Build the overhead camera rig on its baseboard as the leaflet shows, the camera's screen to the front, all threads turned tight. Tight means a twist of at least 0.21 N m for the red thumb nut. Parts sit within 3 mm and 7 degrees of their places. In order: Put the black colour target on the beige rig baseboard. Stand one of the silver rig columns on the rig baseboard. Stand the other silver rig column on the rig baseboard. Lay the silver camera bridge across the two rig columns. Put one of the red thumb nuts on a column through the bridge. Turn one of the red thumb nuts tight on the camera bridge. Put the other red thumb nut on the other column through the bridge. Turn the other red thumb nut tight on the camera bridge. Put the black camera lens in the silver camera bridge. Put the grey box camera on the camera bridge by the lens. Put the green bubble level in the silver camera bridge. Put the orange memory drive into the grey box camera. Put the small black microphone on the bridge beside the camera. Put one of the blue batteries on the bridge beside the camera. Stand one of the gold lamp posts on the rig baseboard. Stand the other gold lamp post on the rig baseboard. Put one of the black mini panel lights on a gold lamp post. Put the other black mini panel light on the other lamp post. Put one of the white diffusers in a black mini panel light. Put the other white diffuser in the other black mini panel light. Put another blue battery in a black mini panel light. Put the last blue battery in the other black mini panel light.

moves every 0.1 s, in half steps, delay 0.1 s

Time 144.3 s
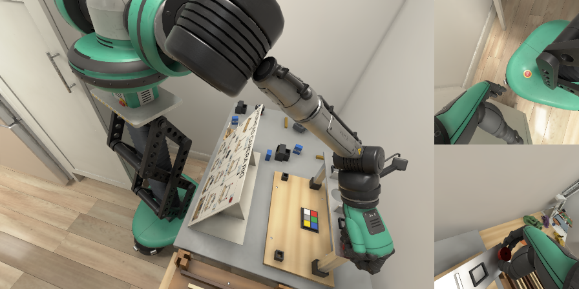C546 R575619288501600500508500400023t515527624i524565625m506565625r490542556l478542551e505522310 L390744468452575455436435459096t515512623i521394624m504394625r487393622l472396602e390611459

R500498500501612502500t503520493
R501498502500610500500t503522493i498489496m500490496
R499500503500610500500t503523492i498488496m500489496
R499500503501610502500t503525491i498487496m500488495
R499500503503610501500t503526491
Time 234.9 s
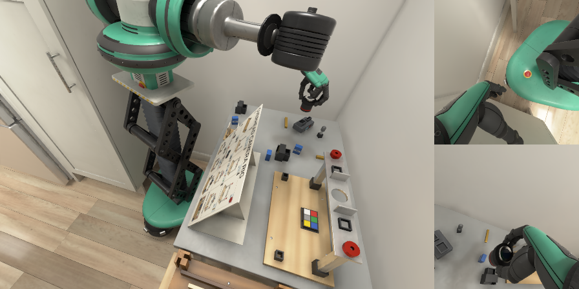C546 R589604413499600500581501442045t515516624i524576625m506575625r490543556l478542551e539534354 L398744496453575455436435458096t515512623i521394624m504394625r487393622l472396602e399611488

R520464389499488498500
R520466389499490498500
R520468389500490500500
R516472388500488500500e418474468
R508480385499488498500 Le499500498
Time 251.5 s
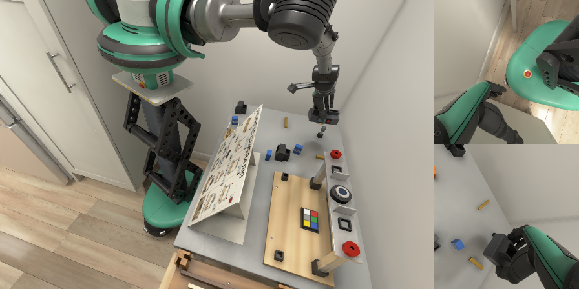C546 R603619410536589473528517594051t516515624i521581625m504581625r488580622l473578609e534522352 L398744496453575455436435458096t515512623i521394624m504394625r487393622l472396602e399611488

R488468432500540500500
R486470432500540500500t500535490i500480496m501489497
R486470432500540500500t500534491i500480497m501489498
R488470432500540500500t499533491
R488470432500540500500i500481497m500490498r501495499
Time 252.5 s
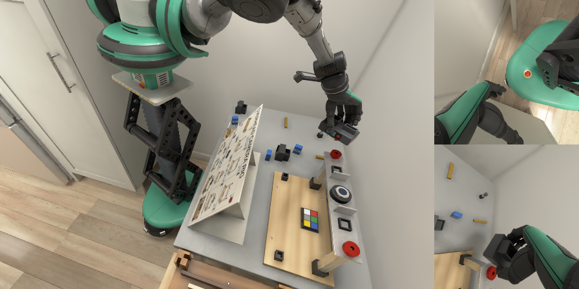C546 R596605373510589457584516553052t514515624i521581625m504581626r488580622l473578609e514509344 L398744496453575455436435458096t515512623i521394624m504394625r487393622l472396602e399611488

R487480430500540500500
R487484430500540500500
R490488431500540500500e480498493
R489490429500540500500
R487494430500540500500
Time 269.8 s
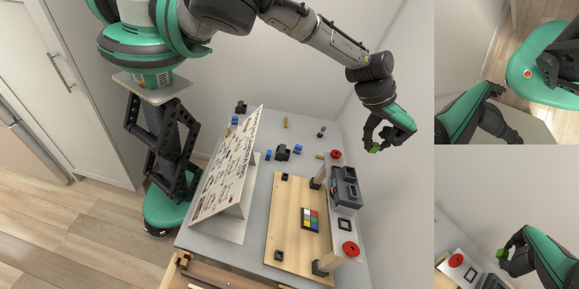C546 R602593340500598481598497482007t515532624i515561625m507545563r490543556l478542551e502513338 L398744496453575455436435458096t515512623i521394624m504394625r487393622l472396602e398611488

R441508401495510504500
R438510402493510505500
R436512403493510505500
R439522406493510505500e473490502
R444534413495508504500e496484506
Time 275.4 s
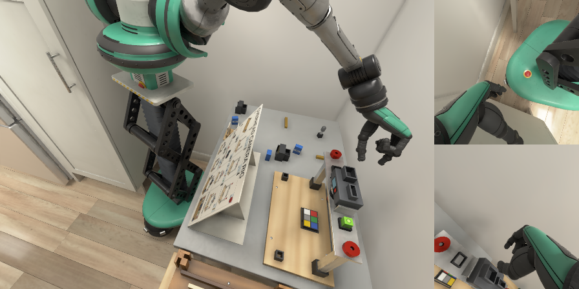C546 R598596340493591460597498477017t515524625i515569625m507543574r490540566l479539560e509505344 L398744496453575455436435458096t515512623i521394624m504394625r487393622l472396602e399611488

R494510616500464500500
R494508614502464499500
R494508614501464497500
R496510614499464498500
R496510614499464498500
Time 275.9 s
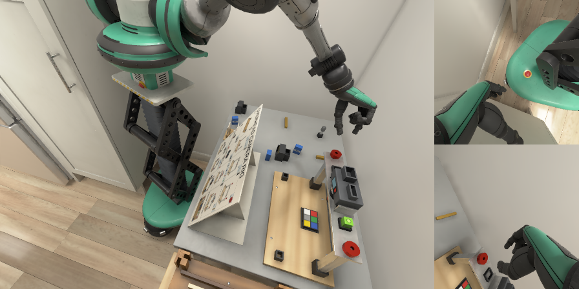C546 R597598366506591459600496506017t515524625i515569625m507543574r490540566l479539560e512506344 L398744496453575455436435458096t515512623i521394624m504394625r487393622l472396602e399611488

R488516612500466500500
R481522611500468500500
R473530605497470499500
R464538600497472499500
R453548592497474499500
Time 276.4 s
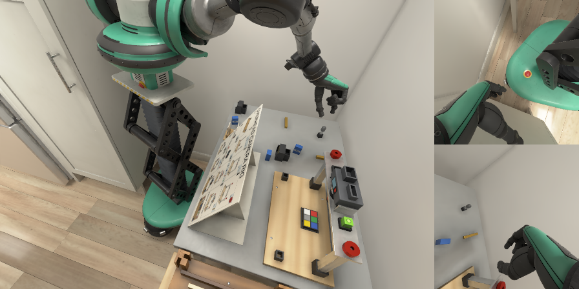C546 R594603395519590461594496535017t515524625i515569625m507543574r490540566l479539560e521513346 L398744496453575455436435458096t515512623i521394624m504394625r487393622l472396602e399611488

R445556584497478499500
R440560576497482499500
R436564571496486501500
R432566568496486501500
R431566566496486500500
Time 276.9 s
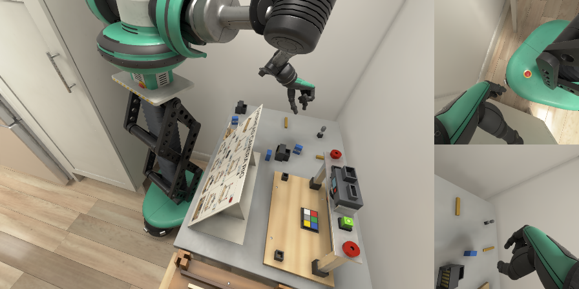C546 R578619417526589463585497553017t515524625i515569625m507543574r490540566l479539560e537529353 L398744496453575455436435458096t515512623i521394624m504394625r487393622l472396602e399611488

R431566566497486499500
R431566566496488500500
R432566568496488500500
R432566568496486500500
R433566565497486499500
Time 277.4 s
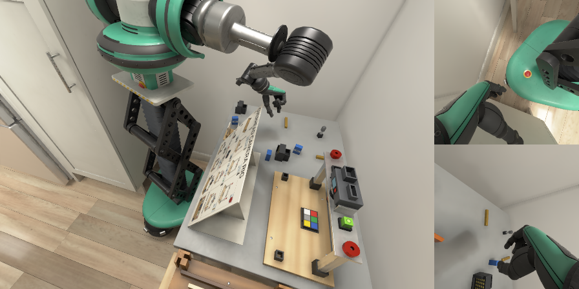C546 R563634433531588463579498561017t515524625i515569625m507543574r490540566l479539560e546547363 L398744496453575455436435458096t515512623i521394624m504394625r487393622l472396602e399611488

R435566564497486499500e509588565
R440566556496488501500
R454562546498490501500
R469556530498494501500
R484546515
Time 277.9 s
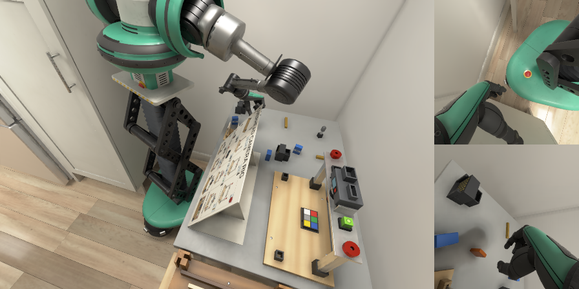C546 R548650448535587464572500570017t515524625i515569625m507543574r490540566l479539560e547569379 L398744496453575455436435458096t515512623i521394624m504394625r487393622l472396602e399611488

R493526505
hold
R500500500
hold
hold
hold
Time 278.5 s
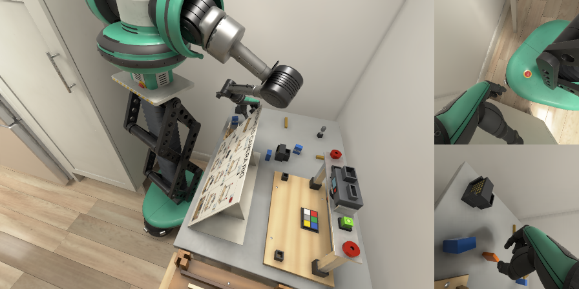C546 R546657450535587464571500570017t515524625i515569625m507543574r490540566l479539560e546574382 L398744496453575455436435458096t515512623i521394624m504394625r487393622l472396602e399611488

hold
R498508494
R498520490t500503500i500498500
R497528488t500506500i500496500
R498532490
R500530494t500505500i500496500
R501526497t500505500i500496500
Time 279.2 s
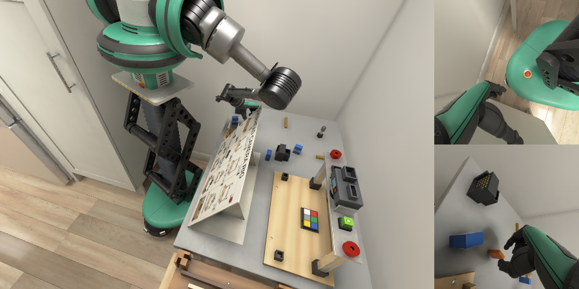C546 R545662448535587464571500570011t515529625i515566625m507543574r490540566l479539560e545576382 L398744496453575455436435458096t515512623i521394624m504394625r487393622l472396602e399611488

R500516500t500505500i500496500
Rt499505500i500496500
Rt499505500i500496500
Rt499505500i500495500
Rt500505500i500495500
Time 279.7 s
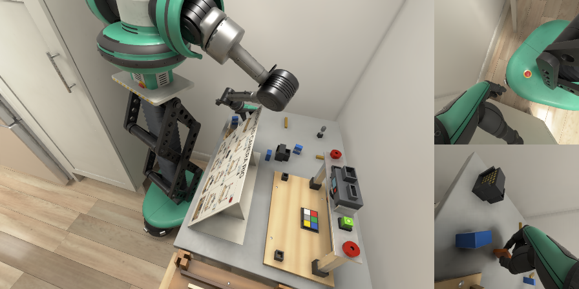C546 R545666447535587464571500570001t515536625i516561625m507543574r490540566l479539560e544577383 L398744496453575455436435458096t515512623i521394624m504394625r487393622l472396602e399611488

Ri500497500
Rt501507498i501494498m500500499r500500499l500500499
Rt502513495i502488495m500500497r500500497l500500497
Rt502518492i503483493l501500497
Rt502517493m500500497r500500497
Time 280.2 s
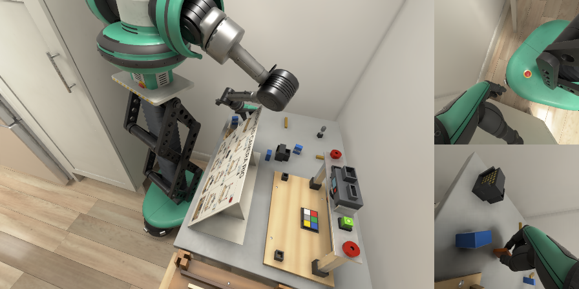C546 R545665447535587464571500570000t515539625i516558625m507543573r490540565l479539559e544577382 L398744496453575455436435458096t515512623i521394624m504394625r487393622l472396602e399611488

Rt502518493i503483494m500500497r500500497l501501497
Rm500500497
R500496500m500500497r500500497
R500478500m500500497r500500497l500500498
R501458504
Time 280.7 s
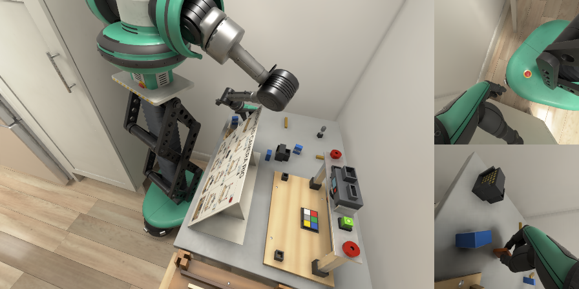C546 R545665447535587464571500570000t515539624i516558625m507544568r490540560l479540555e545576382 L398744496453575455436435458096t515512623i521394624m504394625r487393622l472396602e399611488

R512440515501502497500m500500497r500501497l500500498e516474498
R527432530505502496500
R543428550507502495500m500500497l500501498
R554428560508504493500
R562426564509506490500m500501498r499501499
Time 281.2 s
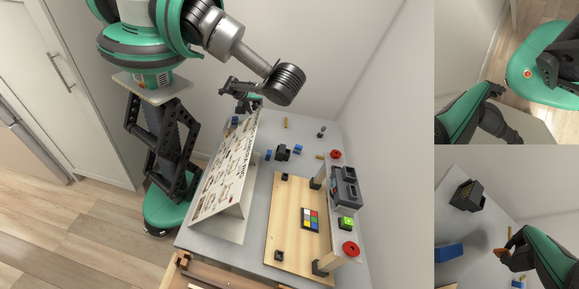C546 R550651453537587466572497570000t515539624i516558625m507544565r491541557l479540552e548571382 L398744496453575455436435458096t515512623i521394624m504394625r487393622l472396602e398611488

R565422560511506489500
R569418550512508491500i503483493r499502499l500501499
R574416540510508492500
R579416525510510492500e514466503
R580414511510512492500e513462495
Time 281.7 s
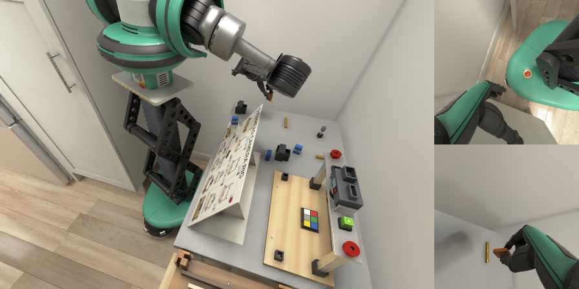C546 R568631467542586471575485564000t515539624i517558625m507545563r490542556l478541551e551567386 L398744496453575455436435458096t515512623i521394624m504394625r487393622l472396602e398611488

R581416494508514493500e510458483
R581418476507516495500
R581422459505518496500
R578428448503520497500
R573436435504520499500
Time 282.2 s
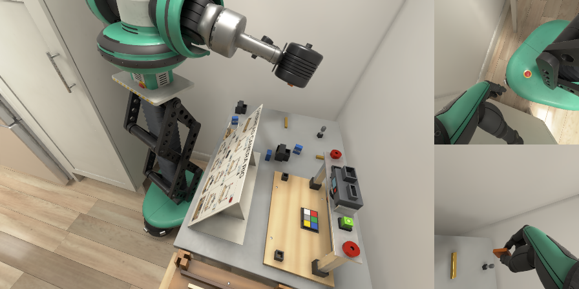C546 R588610465542586472582477553000t515539624i517557625m507545563r490543556l478542551e553557381 L398744496453575455436435458096t515512623i521394624m504394625r487393622l472396602e399611488

R569442425502520499500
R562448413502520499500
R557454406501520502500
R550462398501520502500
R544468394499520503500
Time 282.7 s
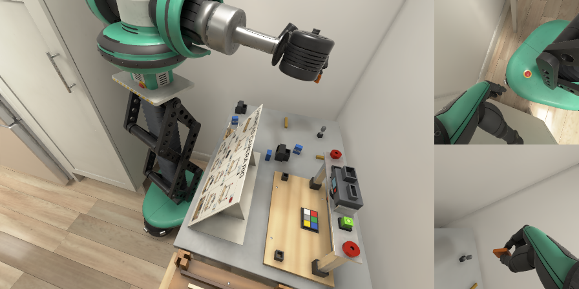C546 R605596445537586466590476537000t515539624i517557625m507545563r490543556l478542551e549545368 L398744496453575455436435458096t515512623i521394624m504394625r487393622l472396602e399611488

R534474390500520504500
R529476388500520504500
R522480386500518504500
R514484385498518505500e455458458
R507488383498518505500e448462456
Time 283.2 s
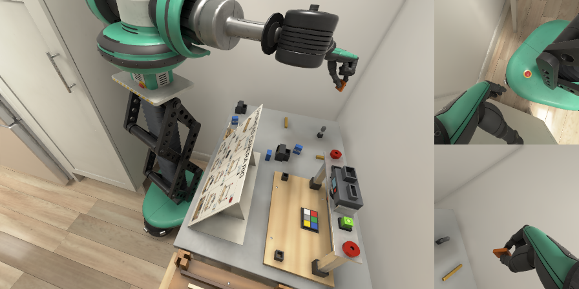C546 R614589413527588460596480520000t515539624i517557625m507545563r490543556l478542551e537530353 L398744496453575455436435458096t515512623i521394624m504394625r487393622l472396602e399611488

R501490383498520505500t503517493
R494494382498520507500
R490496383498518507500
R484498384498518507500
R478500384498518507500
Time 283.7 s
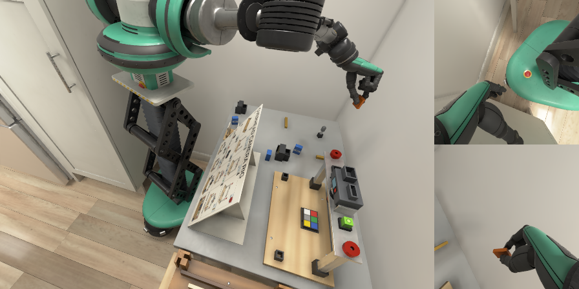C546 R614588386516588455599485506000t515539624i517557625m507545563r490543556l478542551e526522346 L398744496453575455436435458096t515512623i521394624m504394625r487393622l472396602e398611488

R472500386498518507500
R467500388498516507500
R461502391498516507500
R455502391498516507500
R449502393498516507500e444480488
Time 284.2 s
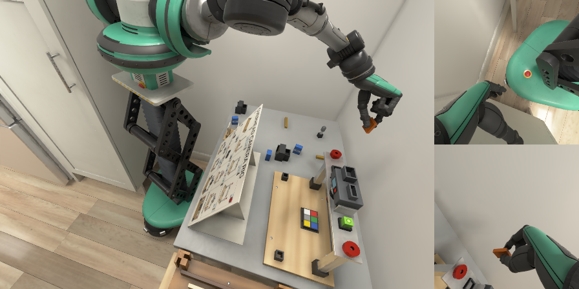C546 R606588357504588453599491491000t515539624i517557625m507545563r490543556l478542551e512514341 L398744496453575455436435458096t515512623i521394624m504394625r487393622l472396602e398611488

R444502395498516507500e444482490 Le503500501
R442504398498518507500e448482495
R443506400497516508500e454484499
R451514408498514507500e465492499 Le500500500
R458526420498512507500e477498496
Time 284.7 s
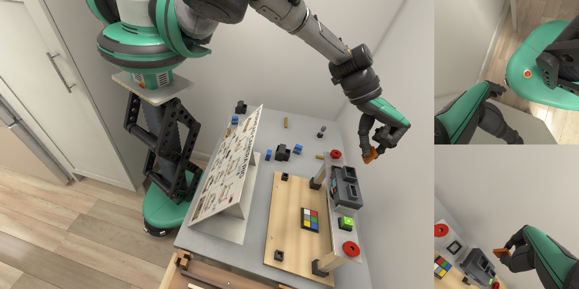C546 R591589330491587452597497476000t515539624i517557625m507545563r490543556l478542551e498509339 L398744496453575455436435458096t515512623i521394624m504394625r487393622l472396602e398611487

R470536447500510504500
R485540474
R494526491
hold
Rt504518494
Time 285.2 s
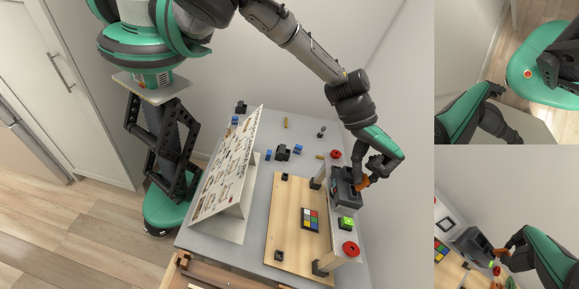C546 R585597318485587453595500470000t515539624i517557625m507545563r490543556l478542551e496510338 L398744496453575455436435458096t515512623i521394624m504394625r487393622l472396602e399611488

R501498502
hold
hold
hold
R496502501496502495500
